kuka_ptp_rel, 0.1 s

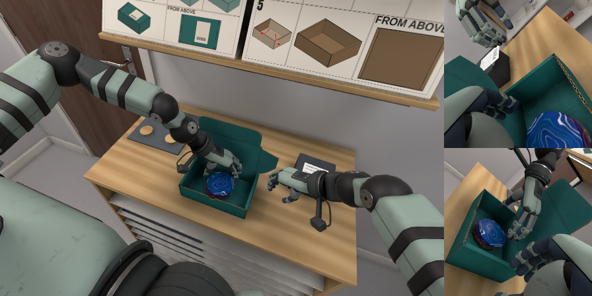R joints 144 80 26 112 37 -31 -114, 414 -291 130, 3 17 -98, 42 89 17, 33, tips 12 17 104, 17 62 105, 3 62 105, -10 62 102. L joints 102 7 67 98 33 6 -68, 437 -118 89, 1 0 -100, -35 93 0, 81, tips 12 8 104, 18 -87 105, 3 -88 105, -11 -89 102. Torso joints 785. Base. Camera 80 -249 645, 62 23 -75, 37 -93 2

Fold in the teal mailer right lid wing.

R: PTP_REL {A1 -0.52, A2 -0.20, A3 0.42, A4 -0.94, A5 -0.36, A6 -0.69, A7 3.93}
R: GRIP(49.3)
R: SET_thumb({thumb_x 0.0, thumb_y -3.4, thumb_z 0.0})
R: SET_index({index_x 0.0, index_y 3.6, index_z 0.0})
R: SET_middle({middle_x 0.0, middle_y 3.9, middle_z 0.0})
R: SET_ring({ring_x 0.0, ring_y 3.6, ring_z 0.0})
L: PTP_REL {A1 -0.09, A2 -0.22, A3 0.03, A4 -0.05, A5 0.36, A6 0.27, A7 0.74}
L: GRIP(61.6)
L: SET_thumb({thumb_x 0.1, thumb_y -4.0, thumb_z -0.3})
L: SET_index({index_x 0.0, index_y 3.9, index_z -0.3})
L: SET_middle({middle_x 0.0, middle_y 3.0, middle_z 0.0})
L: SET_ring({ring_x 0.0, ring_y 3.8, ring_z 0.1})
